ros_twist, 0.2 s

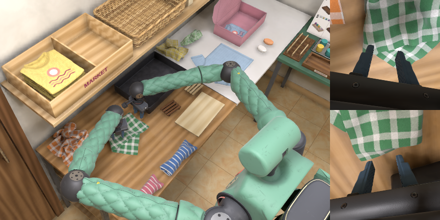R 848 -102 882, 0 0 -100, 100 -3 0, 40. L 817 88 887, 0 0 -100, -47 -88 0, 40. Base. Camera -25 700 2474, 39 -46 -80, -73 -68 4

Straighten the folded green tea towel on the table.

right_twist: {linear: {x: -0.029, y: 0.001, z: 0.000}, angular: {x: 0.00, y: 0.04, z: 0.04}}
right_gripper: {position: 0.040}
left_twist: {linear: {x: -0.058, y: -0.004, z: -0.003}, angular: {x: 0.00, y: 0.01, z: 0.63}}
left_gripper: {position: 0.040}
cmd_vel: {linear: {x: 0.000, y: 0.000}, angular: {z: 0.00}}
